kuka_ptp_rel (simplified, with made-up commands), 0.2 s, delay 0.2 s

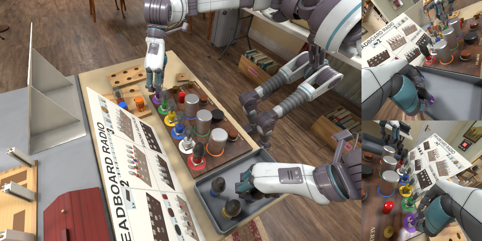R joints 115 27 -70 91 78 -69 2, 821 60 105, 1 -2 -100, 52 85 -1, 28, tips 22 32 153, 30 82 154, 5 81 154. L joints 54 82 -10 102 95 -65 -19, 675 541 82, 0 0 -100, -86 51 1, 30, tips 22 -32 153, 29 -83 154, 6 -82 154. Torso joints 282. Camera 921 612 562, -21 -59 -78, -95 33 1

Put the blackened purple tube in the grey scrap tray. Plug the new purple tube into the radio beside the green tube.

R: PTP_REL {A1 -0.25, A2 -0.01, A3 -0.06, A4 -0.06, A5 -0.17, A6 0.18, A7 -0.09}
R: GRIP(13.7)
L: PTP_REL {A1 0.15, A2 -0.13, A3 -0.07, A4 -0.06, A5 -0.10, A6 -0.12, A7 0.00}
L: GRIP(15.2)
